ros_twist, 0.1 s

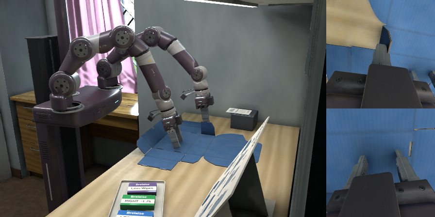R 493 -48 18, 31 2 -95, 7 -100 0, 60. L 586 107 67, 18 -4 -98, -7 -100 2, 0. Base. Camera 797 -1186 535, -29 91 -30, 95 30 -2

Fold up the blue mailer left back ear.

right_twist: {linear: {x: 0.000, y: 0.000, z: 0.000}, angular: {x: 0.00, y: 0.00, z: 0.00}}
right_gripper: {position: 0.060}
left_twist: {linear: {x: -0.002, y: -0.134, z: -0.084}, angular: {x: -0.35, y: 0.02, z: 0.01}}
left_gripper: {position: 0.001}
cmd_vel: {linear: {x: 0.000, y: 0.000}, angular: {z: 0.00}}
